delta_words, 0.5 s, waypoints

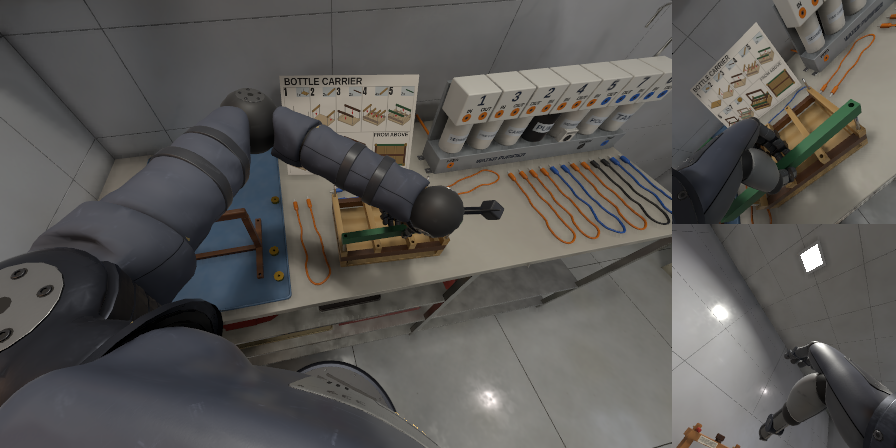R 136 -263 269, 23 2 97, -5 -100 3, 96, tips 15 -12 123, 21 106 124, 4 106 125, -13 107 122, -28 104 102. L 154 485 330, 1 100 0, 4 0 -100, 13, tips 15 -30 125, 20 -59 125, 4 -57 125, -13 -55 121, -28 -55 110. Base. Head 25 55. Camera 644, 0 82 57, 100 0 0

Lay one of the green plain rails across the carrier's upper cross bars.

R right 0i500500500r500500500 L left 1 down 11 away 5 tipnear 1 cw 3 close 13t499495499i501502499m500502499r500501500l500500500 E501499
